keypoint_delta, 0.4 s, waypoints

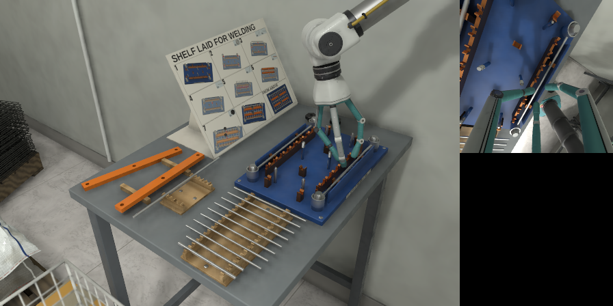R 255 571 846, 23 95 -19, 72 -30 -63, 31, tips 0 -10 200, 24 14 200, -24 14 200. Base. Camera 640, -2 55 84, 100 3 0

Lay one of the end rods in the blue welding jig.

R413480415481501518448508481t500501500i501500500m501500500 B500500500
